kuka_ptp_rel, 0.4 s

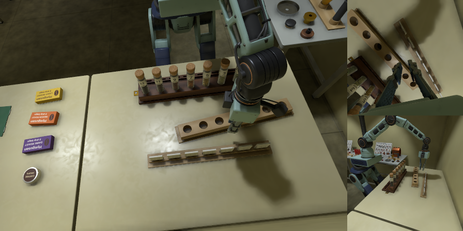R joints -1 51 13 73 -12 59 -58, 630 89 133, -1 0 -100, 96 -28 -1, 23. Torso joints 343. Base. Camera 868 -79 728, -44 -3 -90, 10 99 -8

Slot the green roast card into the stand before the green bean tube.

PTP_REL {A1 1.71, A2 9.65, A3 2.47, A4 -13.97, A5 -3.27, A6 4.74, A7 -15.54}
